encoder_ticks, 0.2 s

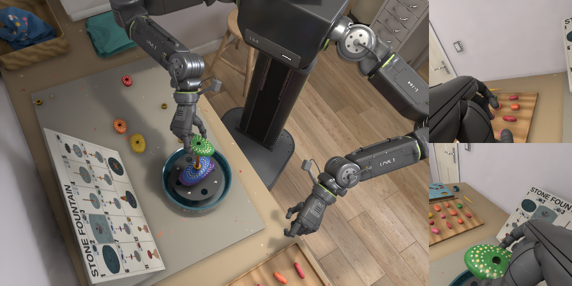R joints 87 38 -83 114 59 -61 90, 524 3 277, -3 50 -87, 100 5 0, 30, tips 13 12 105, 13 70 106, 5 38 53, -9 36 47, -18 35 43. L joints 48 78 -61 118 28 -36 86, 550 304 192, 39 -34 -86, -91 -25 -32, 20, tips 14 -17 91, 14 -62 91, 5 -36 62, -8 -34 55, -18 -33 50. Torso joints 742. Base. Camera 884 227 1068, -43 -21 -88, -55 83 7
3043,2479,1107,3341,2721,1355,3067,30,13,12,105,13,70,106,5,38,53,-9,36,47,-18,35,43,2589,2938,1355,3387,2369,1640,3030,20,14,-17,91,14,-62,91,5,-36,62,-8,-34,55,-18,-33,50,742,0,0,2048

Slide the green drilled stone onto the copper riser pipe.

3028,2478,1099,3340,2700,1366,3064,14,15,33,101,15,48,103,6,38,53,-9,36,47,-18,34,43,2589,2938,1355,3387,2369,1640,3030,21,13,-17,91,14,-61,91,5,-36,61,-8,-34,55,-18,-33,50,742,0,0,2048
